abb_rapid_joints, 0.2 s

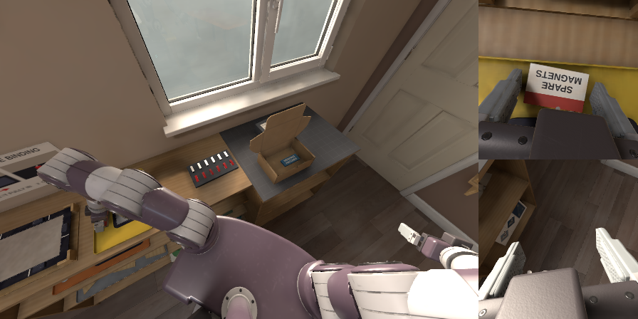R joints 65 -4 23 130 -89 -31 35, 308 -452 253, 66 -19 -73, -10 -98 16, 94. L joints 94 51 20 85 -93 19 129, -51 693 23, -35 36 -86, 71 70 0, 90. Torso joints 712. Base. Head 23 54. Camera 7 30 778, 54 23 -81, 39 -92 0
T_ROB_R: MoveAbsJ [65.2,-3.5,23.3,129.6,-88.8,-31.1,34.9], vmax, fine, tool0;
T_ROB_R: g_MoveTo 94.0;
T_ROB_L: MoveAbsJ [94.3,51.4,20.3,85.1,-92.7,19.0,129.0], vmax, fine, tool0;
T_ROB_L: g_MoveTo 90.2;
Set_torso [712.2];
Set_base [0.0,0.0,0.0];
Set_head [22.9,54.3];

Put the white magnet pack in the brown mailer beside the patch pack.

T_ROB_L: MoveAbsJ [94.3,51.6,20.0,85.1,-92.2,19.0,128.6], vmax, fine, tool0;
T_ROB_L: g_MoveTo 87.2;
Set_base [0.0,0.2,0.0];
